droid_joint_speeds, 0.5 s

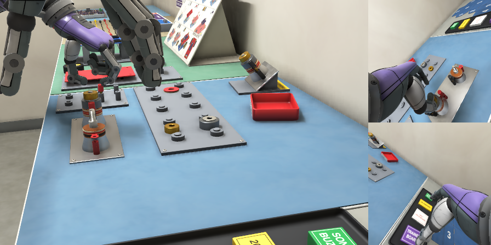R joints 45 118 17 118 107 -67 35, 450 -316 210, 0 0 -100, 100 0 0, 96, tips 15 -12 123, 21 106 124, 4 106 125, -13 107 122. L joints 145 62 -93 132 79 -68 49, 466 133 80, 0 0 -100, -90 43 0, 14, tips 17 -27 107, 17 -67 107, 6 -44 74, -10 -40 66. Torso joints 277. Base. Camera 457 -709 302, 20 92 -34, 97 -22 -4

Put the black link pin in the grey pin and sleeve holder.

[0.00, 0.00, 0.00, 0.00, 0.00, 0.00, 0.00, 0.00, 0.000, 0.000, 0.000, 0.000, 0.000, 0.000, 0.000, 0.000, 0.000, 0.000, 0.000, 0.000, -0.13, -0.40, -0.07, 0.05, -0.34, -0.04, 0.50, 0.85, 0.000, 0.000, 0.000, 0.000, 0.000, 0.000, 0.000, 0.000, 0.000, 0.000, 0.000, 0.000, 0.000, 0.000, 0.000, 0.000]
